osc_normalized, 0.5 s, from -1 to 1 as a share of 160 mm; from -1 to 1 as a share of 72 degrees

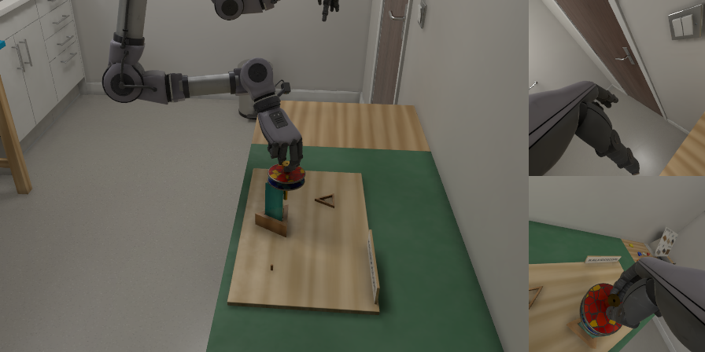R 329 -392 203, 0 1 -100, 50 -86 -1, 17, tips 15 29 124, 22 62 125, 5 59 125, -12 42 56, -28 39 51. L 584 422 336, 7 2 -100, -48 -87 -5, 96, tips 15 12 123, 26 -105 124, 5 -106 125, -16 -106 122, -40 -102 103. Base. Camera 177 -1472 862, 8 84 -54, 100 -9 0

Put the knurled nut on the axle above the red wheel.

[-0.001, -0.001, 0.003, -0.002, 0.000, -0.682, 0.96, 0.000, 0.000, 0.000, 0.000, 0.000, 0.000, 0.000, 0.000, 0.000, 0.000, 0.000, 0.000, 0.000, 0.000, 0.000, 0.000, 0.000, 0.000, 0.000, 0.000, 0.000, -1.00, 0.000, 0.000, 0.000, 0.000, 0.000, 0.000, 0.000, 0.000, 0.000, 0.000, 0.000, 0.000, 0.000, 0.000, 0.000, 0.000, 0.000, 0.000]
